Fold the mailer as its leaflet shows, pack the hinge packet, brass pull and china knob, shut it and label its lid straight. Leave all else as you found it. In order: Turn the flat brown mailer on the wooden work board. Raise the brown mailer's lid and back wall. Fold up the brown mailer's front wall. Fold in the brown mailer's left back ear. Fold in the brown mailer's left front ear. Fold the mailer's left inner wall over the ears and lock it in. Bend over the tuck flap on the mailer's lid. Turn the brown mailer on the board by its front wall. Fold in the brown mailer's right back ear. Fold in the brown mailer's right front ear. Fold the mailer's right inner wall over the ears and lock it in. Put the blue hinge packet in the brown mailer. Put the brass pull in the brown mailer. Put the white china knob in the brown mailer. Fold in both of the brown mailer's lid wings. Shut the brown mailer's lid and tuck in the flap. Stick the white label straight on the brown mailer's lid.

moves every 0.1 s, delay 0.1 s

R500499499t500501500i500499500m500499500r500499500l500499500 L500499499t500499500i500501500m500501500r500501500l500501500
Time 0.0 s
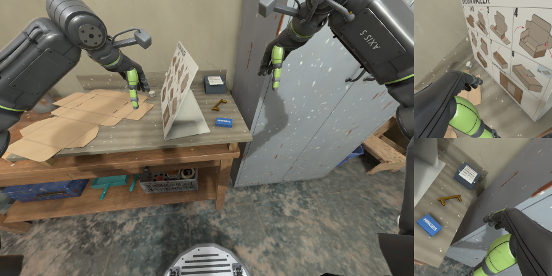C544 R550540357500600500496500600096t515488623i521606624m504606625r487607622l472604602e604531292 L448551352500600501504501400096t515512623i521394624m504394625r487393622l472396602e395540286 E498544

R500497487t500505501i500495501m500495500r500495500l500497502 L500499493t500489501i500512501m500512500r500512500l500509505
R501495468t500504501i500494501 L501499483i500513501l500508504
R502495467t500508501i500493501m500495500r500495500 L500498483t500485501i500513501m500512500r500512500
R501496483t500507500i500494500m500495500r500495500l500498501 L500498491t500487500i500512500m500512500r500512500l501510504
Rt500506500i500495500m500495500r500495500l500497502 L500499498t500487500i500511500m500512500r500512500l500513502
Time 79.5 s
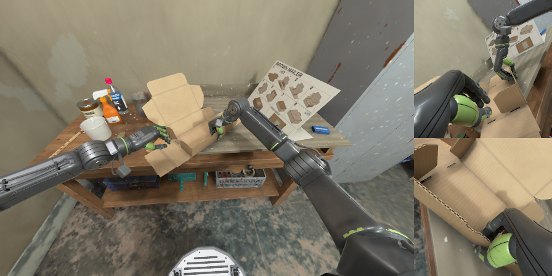C544 R514619372508600494425510566000t516537623i520550623m505549623r488547620l473550610e575584303 L462596340540581543445559441004t515462624i521443625m504443626r487443621l472441609e375568254 E498544

Le503517496
Le505520496
Le506522496
Le507524496
Le509526496
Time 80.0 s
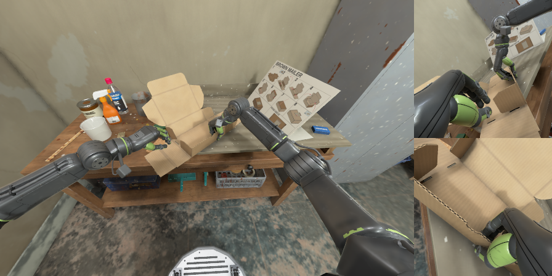C544 R514619372508600494425510566000t516537623i520550623m505549623r488547620l473550610e575584303 L462596340540581543445559441004t515462624i521443625m504443626r487443621l472441609e377579252 E498544

Le512528496
Le514529496
L501501503e517531497
Le521533498
Le525534498
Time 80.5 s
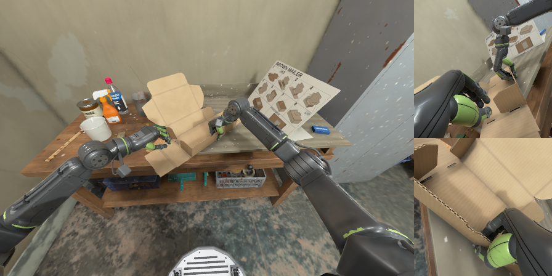C544 R514619372508600494425510566000t516537623i520550623m505549623r488547620l473550610e575584303 L462596341540581543445559441004t515462624i521443625m504443626r487443621l472441609e386596250 E498544

Le528534499
Le532534501
Le535532502
Le536528503
Le524516502
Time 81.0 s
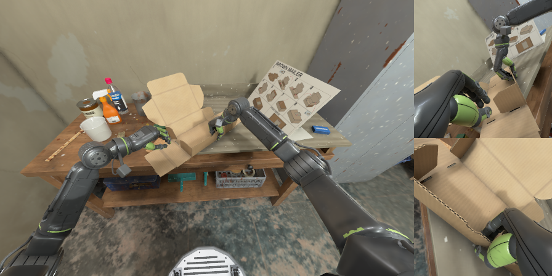C544 R514619372508600494425510566000t516537623i520550623m505549623r488547620l473550610e575584303 L462596341541580543445559442004t515463624i521443625m504443626r487443621l472441609e403613250 E498544

hold
hold
hold
L500500502
L497503498501500499500
L486513485506501493500
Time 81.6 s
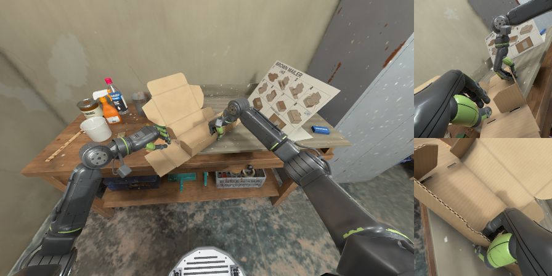C544 R514619372508600494425510566000t516537623i520550623m505549623r488547620l473550610e575584303 L462596340541580544445559442004t515462624i521443625m504443626r487443621l472441609e405615249 E498544

L476522473511502488500e501513437
L471525468513502487500e511514432
L471526468513502487500e524514441
L472526469513502487500e534514453
L473528471512502487500
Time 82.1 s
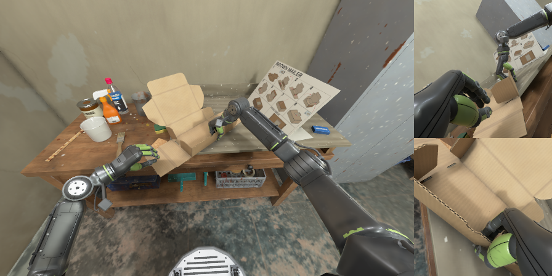C544 R514619372508600494425510566000t516537623i520550623m505550623r488547620l473550610e575584303 L449607325557559557458581458004t515462624i521443625m504443626r487443621l472441609e414622217 E498544

L477535475511502489500
L485542483508502492500
L497546496504502495500
L508541508
L518524518
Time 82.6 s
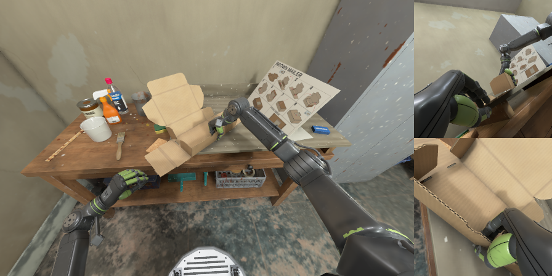C544 R514619372508600494425510566000t516537623i520550623m505549623r488547620l473550610e575584303 L442627316567540563471592473004t515463624i521443625m504443626r487443621l472441609e428627215 E498544

L523507524499500501500t500507500i500493500m500493500r500493500l500493500
L520497525500500502500
L512492523502501502500
L502487519503501503500m500497500
L496484516504502504500
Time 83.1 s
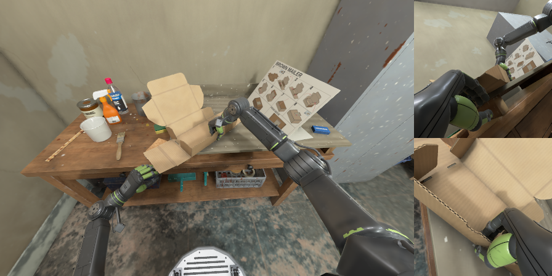C544 R514619372508600494425510566000t516537623i520550623m505549623r488547620l473550610e575584303 L450628327567540563469592475017t515469624i521437625m504437626r487437621l472434609e430629224 E498544

L493483515504502504500
L493483515504502504500t500508500i500493500m500491499r500492500l500492500
L494484514504502504500i500492500m500489499
L496487514505502504500t500507500m500489499
L497488514505502504500m500493500
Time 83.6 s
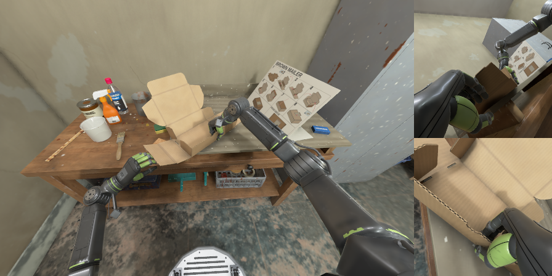C544 R514619372508600494425510566000t516537623i520550623m505549623r488547620l473550610e575584303 L447618334566539564461591484032t515476624i521430625m504429624r487430621l472427609e424627233 E498544

L499488513505502504500
L499488513505502505500
L499489514505502505500t500508500i500492500m499491500r500492500l500492500e491495514
L500489515505502504500m499490501e492495515
L502489515505502504500m499491501r500493500
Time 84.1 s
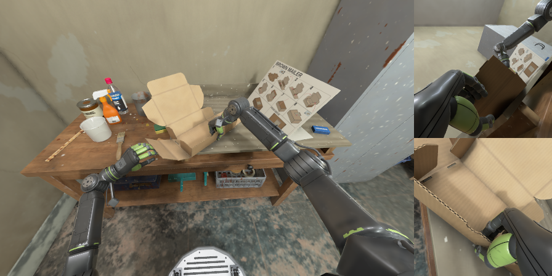C544 R514619372508600494425510566000t516537623i520550623m505549623r488547620l473550610e575584303 L446612340565538565453588495043t515481625i521424625m504421624r487425621l472422609e421625241 E498544

L503490515505502505500
L503491516506502505500
L503491517506502504500m500499500
L504491517505502504500t500509500i500492500m500492500r500491500l500492500
L504492517505502505500t500510500i500491500m500491500l501494501
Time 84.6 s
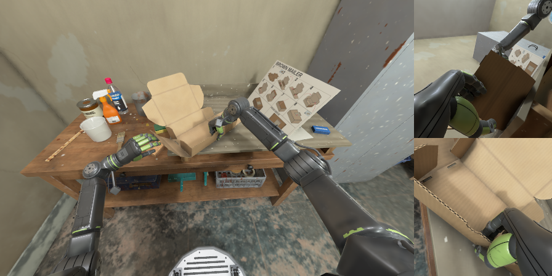C544 R514619372508600494425510566000t516537623i520550623m505549623r488547620l473550610e575584303 L447606348565536567446584507053t515485624i521420625m504415625r487420621l472418609e419622251 E498544

L505494518505502505500m500491500
L506495518505502505500l500499500
L506495519506502505500l499498499
L506495519506502505500m500499500
L506495519506502505500t500509500i500491500m500491499r500490500l500492497
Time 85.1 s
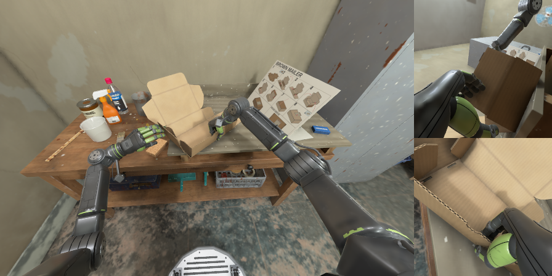C544 R514619372508600494425510566000t516537623i520550623m505549623r488547620l473550610e575584303 L450602357564535568439577519071t515495624i521412625m504406625r487411621l473412609e419617262 E498544

L505496518505502505500t500514500i500489501m500484499r501489500l499486494
L505498515504502504500m500483499r500490500
L504500512504502503500i500495500m500488499r500493500
L503501510503501503500i500496499
L503501510502501503500i500497499m500499500
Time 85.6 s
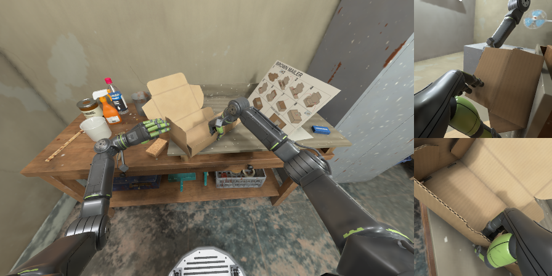C544 R514619372508600494425510566000t516537623i520550623m505549623r488547620l473550610e575584303 L452600364565533569434570528096t514509624i521399626m504389624r487398622l473401605e420613270 E498544

L503502509502501503500m499502500
L502502510503501503500m499505501
L502502510503501502500m500506501
L503502510502501502500m500506501
L503502508502501503500m500506501l500497499
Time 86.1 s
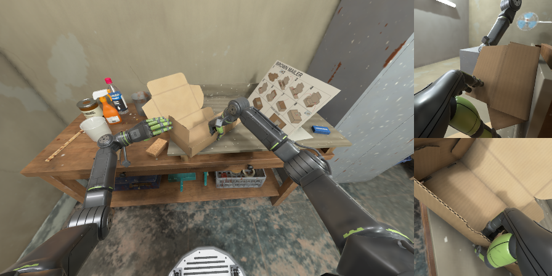C544 R514619372508600494425510566000t516537623i520550623m505549623r488547620l473550610e575584303 L453601368565532569432565533096t514509624i521399626m504392624r487397622l472400605e421609275 E498544

Lm500506501
hold
Lm500505501
hold
L501502504
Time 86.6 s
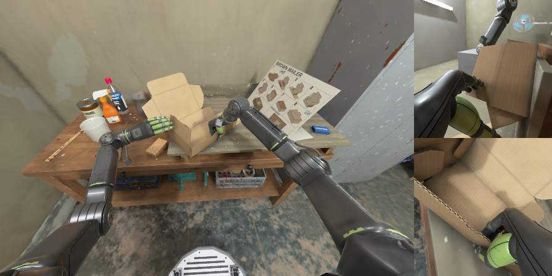C544 R514619372508600494425510566000t516537623i520550623m505549623r488547620l473550610e575584303 L454601369565532569431563535096t515509624i521399626m504397625r487397622l472398603e421609276 E498544

L502502507501501501500
L504503510502504501500t500498500i500500499m500501500r500503500l500502501
L506504513503509499500t500491502m500502500
L509504514503512498500t501483503i500504501m500505500r500505500l500504502
L512504510504511499500t501473502i500510502m500509500
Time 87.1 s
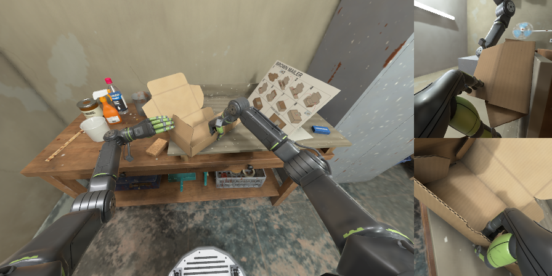C544 R514619372508600494425510566000t516537623i520550623m505549623r488547620l473550610e575584303 L456602373573527562437562546086t515501626i521401626m504399625r487400622l472400604e423599287 E498544

L515504503504508500500t502465499i499516503m500510501r500503500
L517505497504503502500t501470498i500515502l500501501
L518506492503499504500t501478496i501513500m500507500r500504500l500503502
L519508490504499506500t501475490i503523495m500519498r500512500l500510504
L518510490504499508500t502481492i502516495m500517498r500516500l500515503
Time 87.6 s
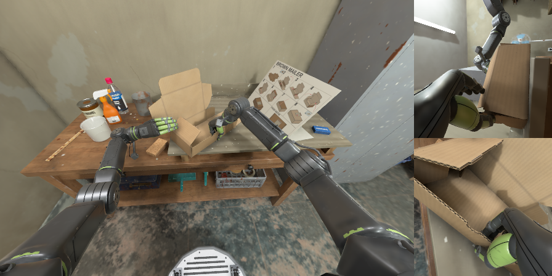C544 R514619372508599494425510566000t516537623i520549623m505549623r488547620l473550610e576584303 L462602371575525562437556554040t515474625i517422627m504415625r487407622l472406608e425601286 E498544

L513513492503499511500t501495497i502502498m500506499r500508500l500507502
L510514494502498512500t502514502i501487501m500488501r500495500l500495498
L507514495500495510500t502527501i504481500m500480501r500487500l500488497
L506513495498491508500t503514501i505494500m500497501r500502500l501502500e494518477
L506512494498488507500t501516499i508483499m501493500r500496500l500496499
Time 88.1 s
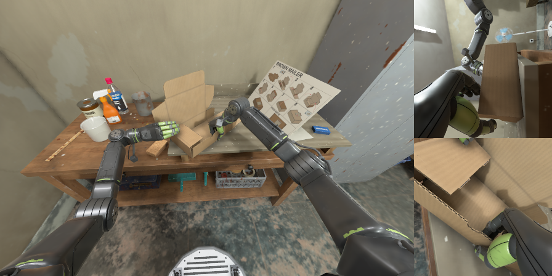C544 R514619372508599493425510565000t515537623i520549623m505549623r488547620l473550610e575584303 L463604369563531571424544548065t515494625i515418625m503409626r487408622l472407608e423609277 E498544

L505511492498486506500t500510499i509480499m501493499r500494500l500495498
L505511491497485505500i511479499m501492499
L507510491497485503500t500491500i508499501m500509500r500508499l501510502
L509508493496488501500t500487500i506507500r500511500l500511503
L510508494495492500500t500487500i506508500m500512500r500511500l500510502
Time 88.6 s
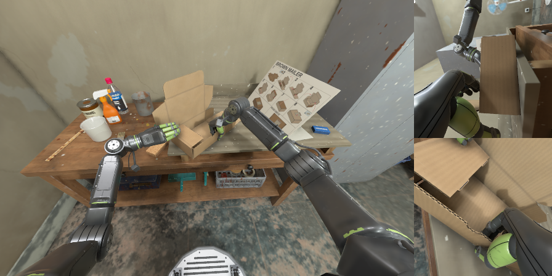C544 R514619372508599493425510565000t515537623i520549623m505549623r488548620l473550610e575584303 L461605366540536585413544522066t515494625i516414625m503412626r487412622l473414610e423619263 E498544

L509510496495495500500t500496500i505500500m501501500r500505500l499501499
L508510497495497499500t501484499i505508500m501504499r500504500l499499498
L508510497494498499500t502473496i505514499m501508499r500502500
L509509497494499499500t502472495i505516499m500510499
L509510497493499499500t499511500i504499500m500501500l500498499
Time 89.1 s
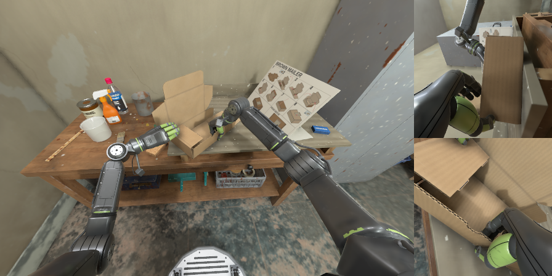C544 R514619372508599493425510565000t515537623i520549623m505549623r488548620l473550610e575584303 L462604365534540585414550511042t515477624i516419625m504421625r487418622l472417609e424621259 E498544

L510510497493499498500t499515501i505499500m500497501
L510510498492499498500t500517501
L510509498490499498500t500498500i506499500m500507500r500507500l500508500
L511508498488498497500t501495500i505499501m500505500l500507500
L511507498485497496500t501488499i505504501m501502500r500505500l500505500
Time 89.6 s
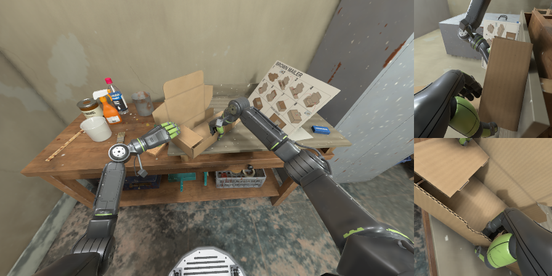C544 R514619372508599493425511565000t515537623i520549623m505549623r488548620l473550610e575584303 L464605364533549581419558498049t515486625i516420625m503423625r487423622l472422609e425622258 E498544

L511506498483497495500t501495500i504503501m501497500
L510506499482496495500
L509506500481496495500t500499500i504501500
L509506501481496495500
L508505501481496496500
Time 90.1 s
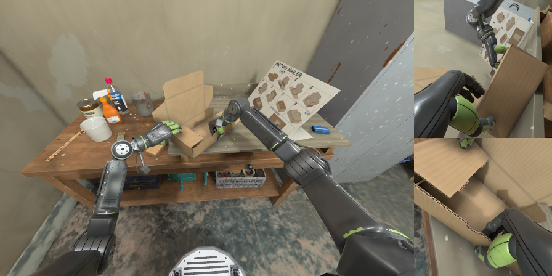C544 R514619372508599493425510565000t515537623i520549623m505549623r488548620l473550610e575584303 L467605362534567566427563473045t516480624i518420625m504420625r487424622l472422609e425621260 E498544

L508505502481496496500
L507505502480495497500e506496511
L506503502480495497500
L506503502480496499500
L506504503481497502500
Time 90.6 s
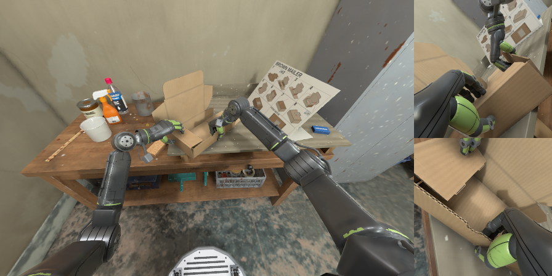C544 R514619372508599493425510565000t515537623i520549623m505549623r488548620l473550610e575584303 L469605361534584543435554446044t516480624i520422625m504420625r487424622l472422609e427617267 E498544

L505505502482500506500
L505506502483502510500
L505508503485504513500
L505511503486506514500
L505517502489509512500t500496499i501504500m500505499r500504500l500503500
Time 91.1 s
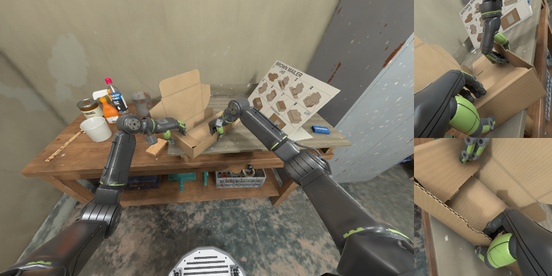C544 R514619372508599493425510565000t515537623i520549623m505549623r488548620l473550610e575584303 L471608361519597517426525438043t516480624i520423625m504420625r487424622l472422609e426608280 E498544

L503518501492510509500r500505500l500505500
L501513500
L500507501498502502500t500497500i500502500m500503500r500503500l500503500
Li500502500r500502500l500502500
Lt500498500r500502500l500502500
